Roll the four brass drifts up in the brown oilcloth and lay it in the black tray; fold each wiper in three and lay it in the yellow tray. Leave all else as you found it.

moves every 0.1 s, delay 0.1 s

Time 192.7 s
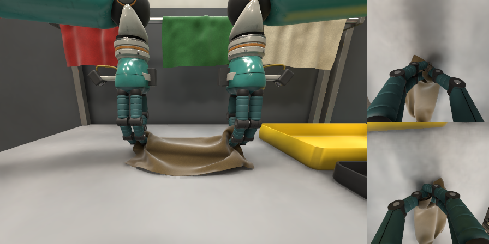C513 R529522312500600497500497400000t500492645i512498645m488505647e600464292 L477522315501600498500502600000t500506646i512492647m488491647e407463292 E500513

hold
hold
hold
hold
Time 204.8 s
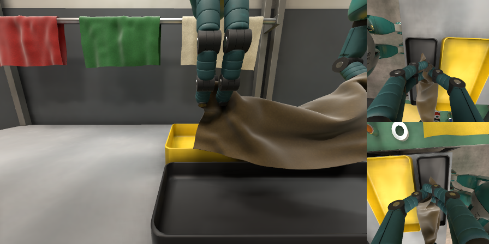C513 R557500288500600498499498400000t500492645i512497645m488505647e626450260 L507500289501600497500503600000t500506646i512492647m488492646e433448298 E500513

R495511497 L493511497
R495513497 L493514497500500501500
R496515497 L495515497
R498515498 L498515497
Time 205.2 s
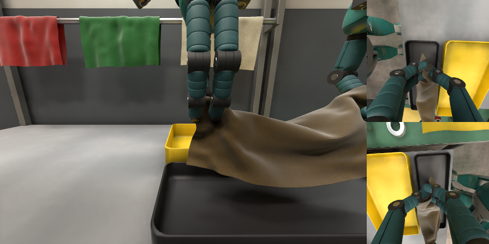C513 R555505287500600498499498400000t500492645i512497645m488505647e625452262 L505505287500600497500503600000t500506646i512492647m488492646e431450298 E500513

R499514499500500500500 L499514498
R499511499 L499511499
R500508499 L499508500
R500505499 L499505500
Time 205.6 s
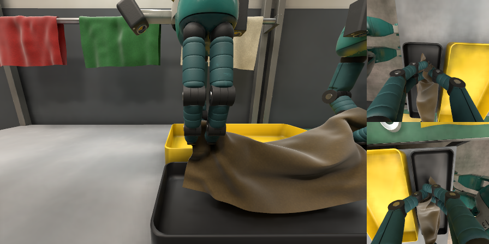C513 R554512287500600497499497400000t500492645i512497645m488505647e625455263 L504512287500600497500503600000t500506646i512492647m488492646e431454299 E500513

hold
R500499500
hold
hold
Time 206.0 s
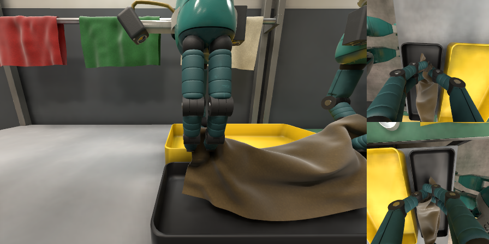C513 R554513286500600497500497400000t500492645i512497645m488505647e625455263 L504514287500600497500503600000t500506646i512492647m488492646e431455299 E500513

hold
hold
hold
R500500498 L500500498
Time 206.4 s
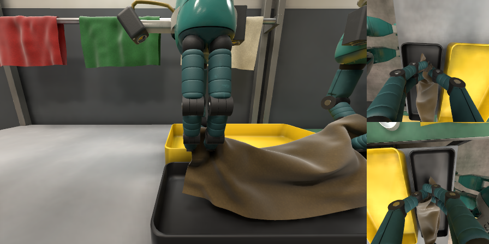C513 R554513286500600497500497400000t500492645i512497645m488505647e625455263 L504513287500600497500503600000t500506646i512492647m488492646e431455299 E500513

R500501496 L500501496
R500502494 L500503494
R501503492 L500503492
R501503491 L499502491
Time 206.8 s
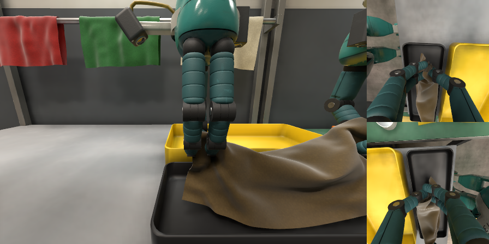C513 R554515284500600497499497400000t500492645i512497645m488505647e626455262 L504515284500600497500503600000t500506646i512492647m488492646e431455299 E500513

R500502491 L499502491
R500502492 L500502491
R500503492 L500503491
R500503492e502511502 L500502492
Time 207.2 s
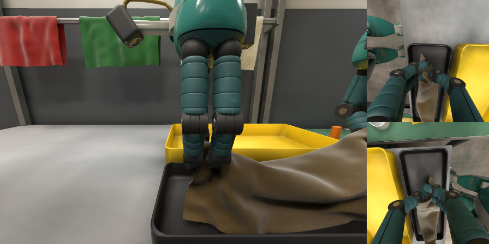C513 R555516281500600498499498400000t500492645i512497645m488505647e626456262 L504516281500600497500503600000t500506646i512492647m488492646e432456299 E500513

R500502493e502527505 L500502493e501502500
R499501495499499500500e500540509 L500501495e501497499
R500500497500500500500e498542508 L500500497e500496499
Re499530505
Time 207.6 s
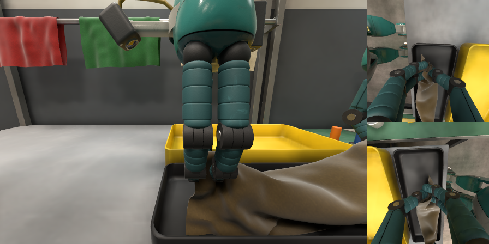C513 R554518278500600497500497400000t500492645i512497645m488505647e627466263 L504518279500600497500503600000t500506646i512492647m488492646e433456299 E500513

hold
hold
hold
hold
hold
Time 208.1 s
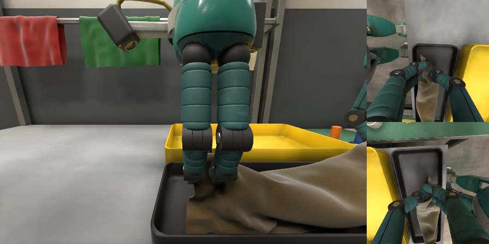C513 R554518278500600497499497400000t500492645i512497645m488505647e626473264 L504518279500600497500503600000t500506646i512492647m488492646e433456299 E500513

R500501499e497516503 L500501499
R500504499e493534506 L500504499
R500507499500499500500e490546506 L500507499
R500509500e487547505 L499509500
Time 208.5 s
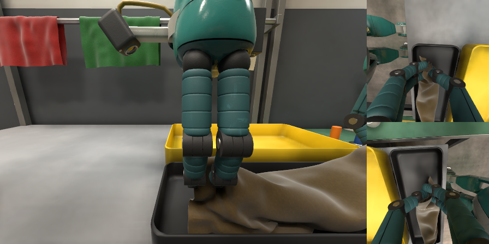C513 R554519278500600497500497400000t500492645i512497645m488505647e625480266 L504519278500600497500503600000t500506646i512492647m488492646e433457300 E500513

R501509501e493530500 L499509501
R502509503500501499500e501508497 L498510502
R503509505e505496495 L498509504
R502509505e506495495 L497508506
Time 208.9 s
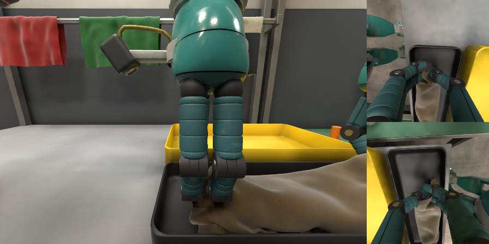C513 R555523279500600497500497400000t500492645i512497645m488505647e622493266 L504523279500600497500503600000t500506646i512492647m488492646e432459300 E500513

R502507505e505494496 L498507506
R502505506e505494496 L498506506
R501504505e504493498 L499504505
R500503503e503493499 L499502503
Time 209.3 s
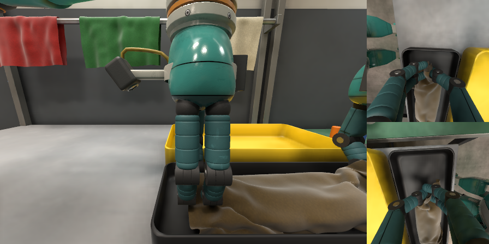C513 R556526281500600497500497400000t500492645i512497645m488505647e624490264 L503526281500600497500503600000t500506646i512492647m488492646e431461300 E500513

Re503495498
hold
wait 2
L500500500
hold
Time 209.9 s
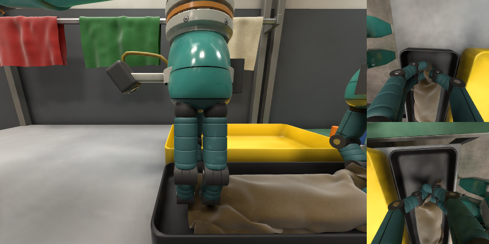C513 R556527282501600497500497400000t500492645i512497645m488505647e625489264 L503526282500600497500503600000t500506646i512492647m488492646e430462300 E500513

R500500500t500520488i500487492m500482490 Lt500477486i500519491m500517492
Rt500507495i500502498m500495496e503494499 L500500501t500492493i500507495m500505496
R500500501t500491500i500516501m500510499 Lt500509499i500492499m500492500
Rt500486501i500522502m500515500 L500500501t500515500i500487500m500487501
Rt500484502i500524502m500516500 Lt500517501i500485501m500486501
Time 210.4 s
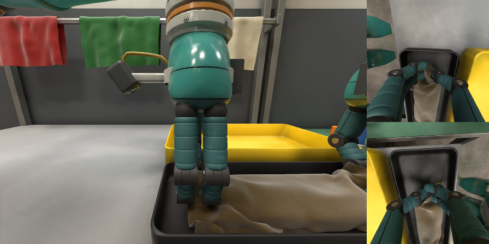C513 R556527282501600497500497400007t500486645i512509646m488512646e625487264 L503526282500600497500503600009t500513645i512487646m488486646e430462300 E500513

Rt500491501i500514501m500510501 Lt500511501i500491501m500492501
Rt500497500i500505500m500504500 Lt500503500i500497500m500497500
hold
hold
Re503492499
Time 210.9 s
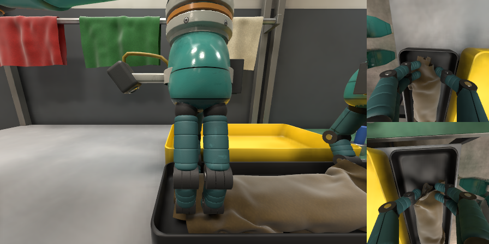C513 R556526282501600497500497400027t500478645i512522646m488521646e625487264 L503526282500600497500503600027t500523646i512478647m488479647e430462300 E500513

L500500501
hold
R500500500
hold
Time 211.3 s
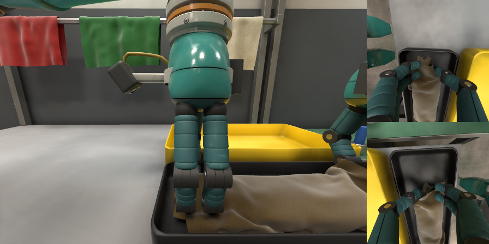C513 R556524284501600497501497400027t500478645i512522646m488521646e626483266 L503524284500600497499503600027t500522646i512479647m488479647e430459301 E500513

hold
R505498501 L495497500
R510494501 L490494500
R513488501 L487488501
R513482502 L487483502
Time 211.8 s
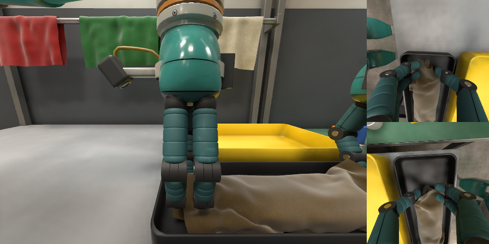C513 R559522284500600497501497400027t500478645i512522646m488521646e628481264 L500522284500600497499503600027t500522646i512479647m488479647e428459300 E500513

R510478503 L490478503
R506477504e504477496 L494477504
R503477506501500500500e501476499 L498477506501500500500
R501477508e500483502 L500477508
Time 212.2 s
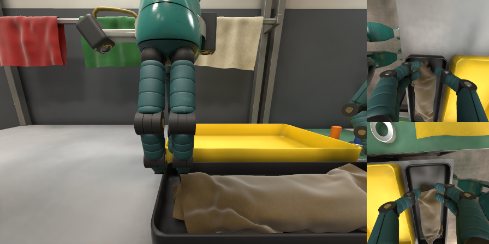C513 R563515284500600498500498400027t500478645i512522646m488521646e630475258 L496515284500600497500503600027t500522646i512479647m488479647e423456298 E500513

R499480509501500500500e497490506 L501480509501500500500
R499484510501500500500e496490506 L501484510501500500500
R499488508e497490504 L501488508501500500500
R499492506501500500500e499493502 L501492505
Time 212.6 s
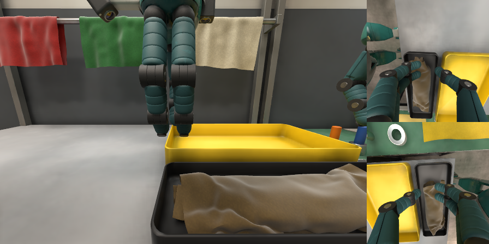C513 R562507288500600499500499400027t500478645i512522646m488521646e629468261 L496507288500600499500501600027t500522646i512479647m488479647e423451297 E500513

Re499496501 L501495503
R500499501
hold
hold
R500494504501502503500t500495500i500504500m500505500 L499494504501498497500t500504500i500496500m500496500
